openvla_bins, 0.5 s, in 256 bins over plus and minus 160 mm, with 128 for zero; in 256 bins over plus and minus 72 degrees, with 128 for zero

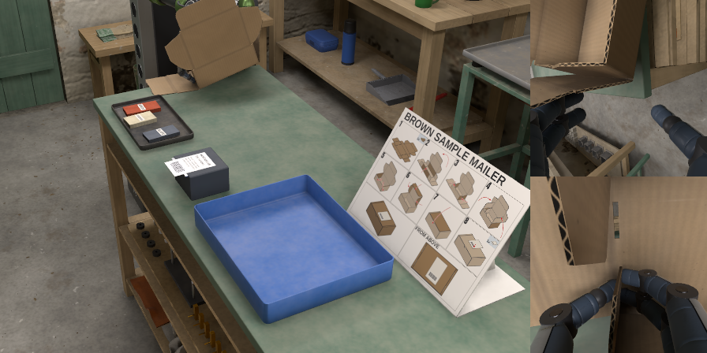R -242 -337 2389, 19 82 54, 90 -37 25, 0, tips 0 -6 143, 12 9 144, -12 6 145. L -52 -511 2506, 13 97 -19, -14 20 97, 71, tips 0 44 145, 12 -45 147, -12 -43 147. Base. Camera 1878, 0 -84 -54

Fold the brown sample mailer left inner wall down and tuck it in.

128 128 128 128 128 128 0 128 128 128 128 128 128 128 128 128 124 147 112 116 128 123 140 128 128 128 128 130 128 128 128 128 128 128 128
